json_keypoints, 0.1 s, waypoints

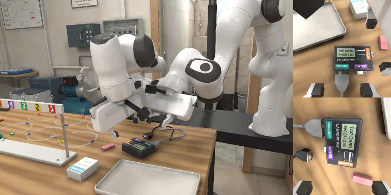R 755 -49 85, -21 4 -98, 95 -22 -21, 80. L 697 29 91, 67 -19 -71, -26 -97 1, 48. Camera 1284 329 348, -84 -47 -26, -48 88 -4
{"right": {"points": [780.1, -54.0, 201.9, 707.6, -37.7, 95.2, 802.8, -59.9, 74.0]}, "left": {"points": [615.7, 52.3, 176.9, 687.8, -3.4, 91.8, 705.4, 62.3, 90.8]}}

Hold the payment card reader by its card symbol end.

{"right": {"points": [780.1, -54.1, 200.7, 706.5, -38.2, 94.7, 801.4, -60.7, 72.6]}, "left": {"points": [616.0, 51.5, 178.1, 688.3, -4.2, 93.1, 705.7, 61.5, 92.1]}}
